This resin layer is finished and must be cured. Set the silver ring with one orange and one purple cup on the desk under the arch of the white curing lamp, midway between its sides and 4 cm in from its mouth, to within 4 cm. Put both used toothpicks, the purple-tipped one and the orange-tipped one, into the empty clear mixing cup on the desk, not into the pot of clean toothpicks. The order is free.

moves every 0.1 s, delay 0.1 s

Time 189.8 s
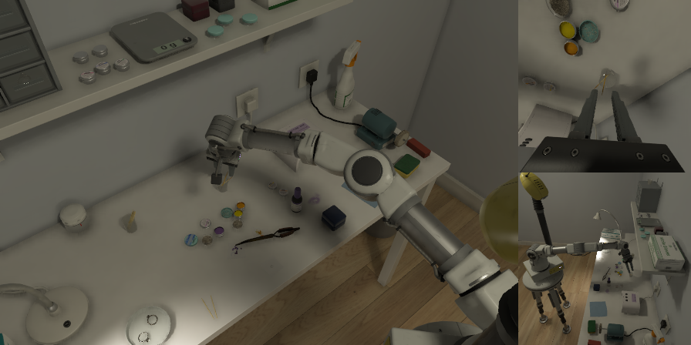C547 R474712452495592538404484525028e551643385

R525479472492518503508
R525482472493517503500
R523484474494514502500
R518488480496509501500
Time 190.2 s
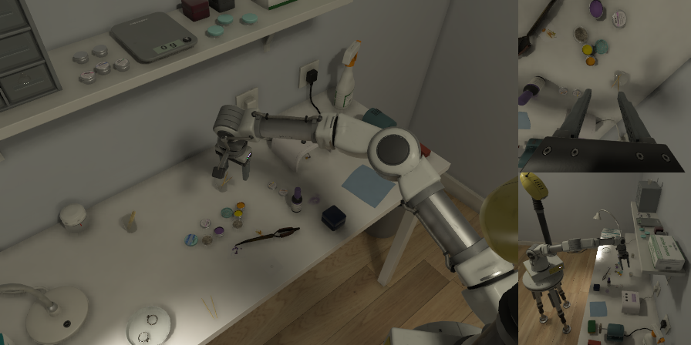C547 R483704442499595531413484546050e561631387

R513492487
R506496493
R502499497
hold
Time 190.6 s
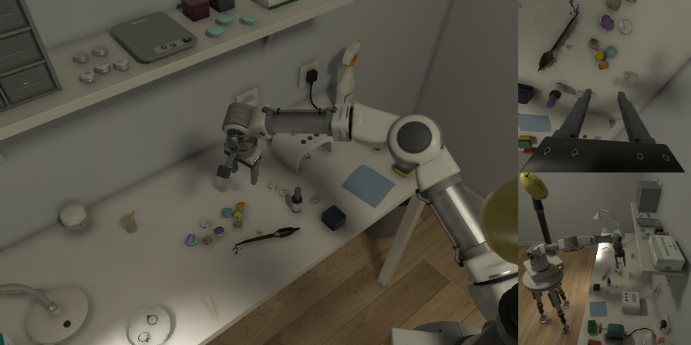C547 R488700436500596528417485554050e566625387

hold
hold
hold
hold
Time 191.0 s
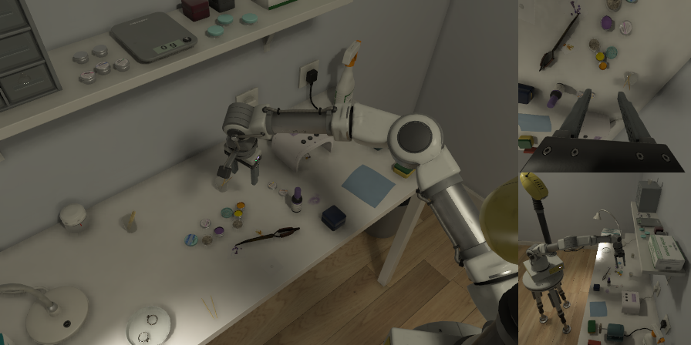C547 R488700436500596527417485554050e566625387

hold
hold
hold
hold
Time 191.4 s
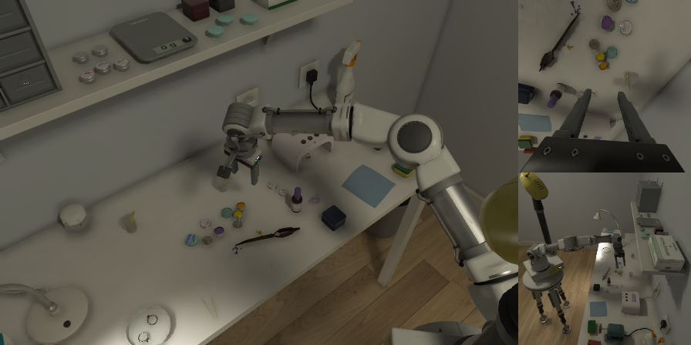C547 R488700436500596527417485554050e566625387

done
